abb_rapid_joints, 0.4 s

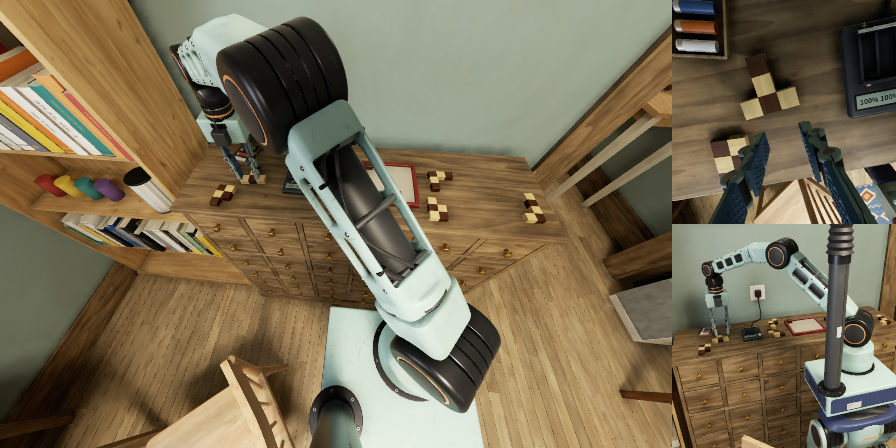R joints -52 44 -8 65 6 71 40, 447 450 77, 0 0 -100, 6 -100 0, 39. Torso joints 425. Base. Head 6 57. Camera -12 141 548, 54 5 -84, 10 -100 0
MoveAbsJ [-51.6,43.7,-8.0,65.5,5.8,71.1,40.2], vmax, fine, tool0;
g_MoveTo 39.0;
Set_torso [424.9];
Set_base [0.0,0.0,0.0];
Set_head [5.7,57.2];

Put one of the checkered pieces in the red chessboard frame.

MoveAbsJ [-48.9,50.6,-7.3,55.8,5.7,74.1,37.0], vmax, fine, tool0;
Set_base [-0.1,0.0,0.0];
